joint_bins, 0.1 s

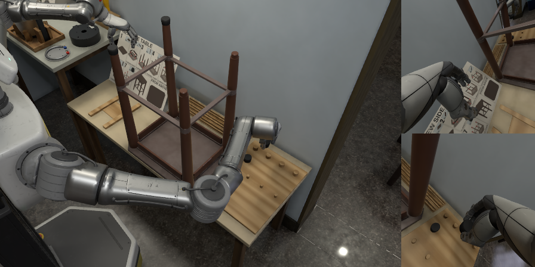R joints 57 55 -56 78 69 -48 12, 801 -337 192, 3 1 -100, 92 38 3, 27, tips 15 30 134, 25 72 136, 7 73 136, -11 66 131. L joints 59 89 -55 116 88 -52 16, 625 380 353, 0 0 -100, -88 48 0, 65, tips 12 -10 134, 25 -91 135, 7 -91 135, -12 -92 131. Torso joints 568. Base. Camera 37 -851 1218, 43 52 -74, 76 -65 0

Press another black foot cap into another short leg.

134 133 130 133 133 121 129 29 128 128 128 128 128 128 128 128 128 128 128 128 128 128 128 128 128 128 128 160 128 128 128 128 128 128 128 128 128 128 128 128 128 128 128 128
